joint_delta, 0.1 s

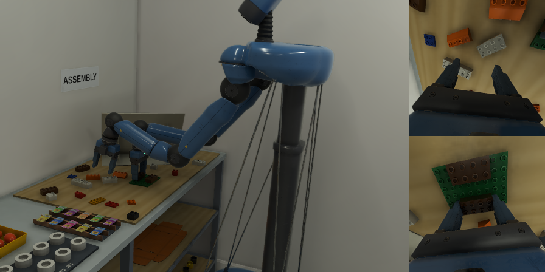R joints -35 35 69 0 -104 36, 533 107 34, 1 0 -100, 1 100 0, 62. L joints 1 30 86 0 -103 90, 646 230 87, 24 1 -97, -97 -2 -24, 69. Torso joints 647. Base. Camera -310 1696 690, 31 -92 -25, -94 -33 6

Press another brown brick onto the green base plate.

R499496509500496501515 L500499504500498500500 B500500500
